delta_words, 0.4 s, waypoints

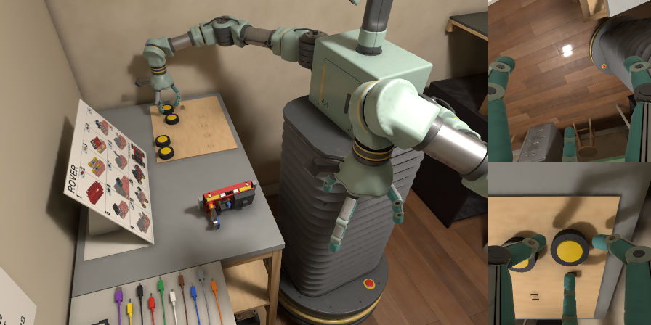R -349 784 1251, 0 100 0, 25 0 97, 68, tips 0 -42 147, 36 21 147, -36 21 147. L 194 511 417, 0 100 0, -41 0 91, 142, tips 0 82 147, 71 -41 147, -71 -41 147. Base. Camera 825, -2 67 74, 100 2 0

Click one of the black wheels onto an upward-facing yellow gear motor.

R left 1 down 19 open 1i500500500m500500500 L right 0 tipaway 0 B500500500
